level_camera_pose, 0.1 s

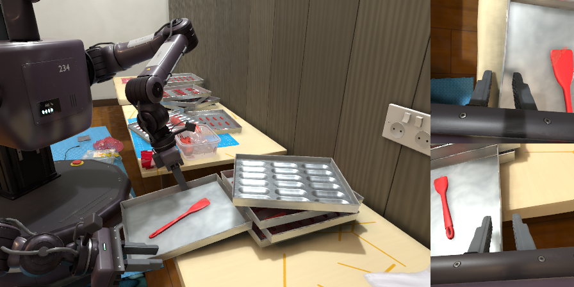R -128 462 493, 85 37 38, 36 13 -92, 28. L -95 444 764, 33 94 -2, 32 -13 -94, 28. Camera 481, 0 38 92, 100 0 0
R468616373585537538536513408028 L476611441533594498532487406028

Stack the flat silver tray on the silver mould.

R468616374585537538536513407000 L476612441533594498532487406000
